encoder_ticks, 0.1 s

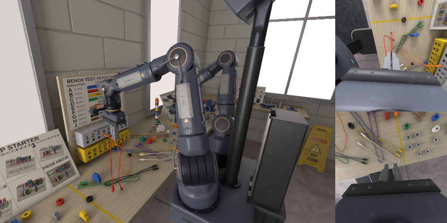R joints 4 9 -5 117 -28 44 19, 404 -299 262, 17 -3 -98, -18 -98 0, 14. L joints -59 37 -69 95 16 69 70, 453 177 329, 0 -1 -100, 99 -17 0, 3. Torso joints 583. Base. Camera -71 631 679, 47 -82 -32, -86 -51 4
2088,2151,1995,3375,1733,2551,2261,14,1376,2473,1264,3129,2229,2829,2844,3,583,0,0,2048

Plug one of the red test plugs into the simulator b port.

2088,2151,1995,3374,1733,2551,2261,14,1375,2473,1264,3129,2229,2830,2844,0,583,0,0,2048
